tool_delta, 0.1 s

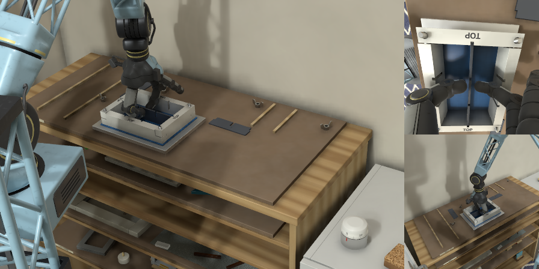R -218 956 1619, 0 100 5, 56 -4 82, 13, tips 0 -21 157, 30 121 160, 0 16 160, -30 124 157. Camera 1010, -3 54 84, 100 6 0

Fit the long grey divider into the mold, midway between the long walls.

R503499473499500498530t500481502i500504496m500515501r500499500
